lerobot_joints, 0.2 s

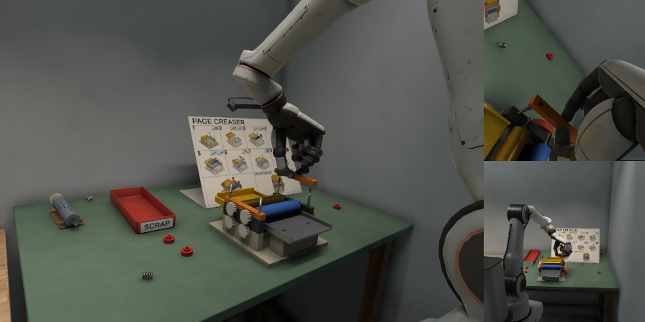R joints -2 17 99 -67 91 63, 569 -119 144, -26 -6 -96, 21 -98 0, 2, tips 25 49 155, 26 82 156, 9 64 89, -15 61 80, -31 59 72. Torso joints 429. Base. Camera -39 358 335, 87 -45 -20, -44 -89 8
{"j1.pos": -2.3, "j2.pos": 17.0, "j3.pos": 99.0, "j4.pos": -67.2, "j5.pos": 90.6, "j6.pos": 62.5, "grip.pos": 1, "thumb_x.pos": 24.7, "thumb_y.pos": 49.3, "thumb_z.pos": 154.9, "index_x.pos": 26.3, "index_y.pos": 81.6, "index_z.pos": 156.2, "middle_x.pos": 9.3, "middle_y.pos": 63.7, "middle_z.pos": 89.0, "ring_x.pos": -14.7, "ring_y.pos": 60.9, "ring_z.pos": 79.5, "little_x.pos": -31.2, "little_y.pos": 59.1, "little_z.pos": 72.1, "t1.pos": 429.4, "forward.pos": 0.0, "left.pos": 0.0, "turn_left.pos": 0.0}

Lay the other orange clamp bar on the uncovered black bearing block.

{"j1.pos": -2.3, "j2.pos": 17.1, "j3.pos": 99.1, "j4.pos": -67.3, "j5.pos": 90.5, "j6.pos": 62.7, "grip.pos": 0, "thumb_x.pos": 24.7, "thumb_y.pos": 53.3, "thumb_z.pos": 152.9, "index_x.pos": 26.4, "index_y.pos": 78.6, "index_z.pos": 155.2, "middle_x.pos": 9.3, "middle_y.pos": 63.7, "middle_z.pos": 90.0, "ring_x.pos": -14.7, "ring_y.pos": 60.9, "ring_z.pos": 80.5, "little_x.pos": -30.4, "little_y.pos": 58.7, "little_z.pos": 72.7, "t1.pos": 429.4, "forward.pos": -0.1, "left.pos": 0.1, "turn_left.pos": 0.0}
